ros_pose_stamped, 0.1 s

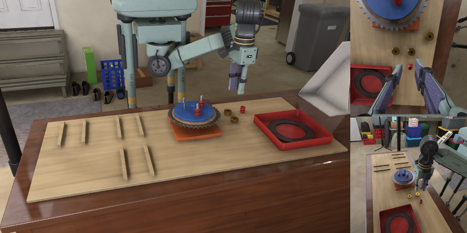R 697 176 120, 0 -1 -100, -100 -5 0, 29. Base. Camera 1520 -257 520, -84 21 -50, 24 97 1
pose: {position: {x: 0.6967, y: 0.1758, z: 0.1201}, orientation: {x: 0.726, y: -0.688, z: 0.003, w: 0.002}}
gripper: {position: 0.0293}
base: {forward: 0.0000, left: 0.0000, turn_left: 0.000}

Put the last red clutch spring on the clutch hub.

pose: {position: {x: 0.6906, y: 0.2044, z: 0.0821}, orientation: {x: 0.711, y: -0.704, z: 0.000, w: -0.001}}
base: {forward: -0.0001, left: -0.0002, turn_left: 0.000}
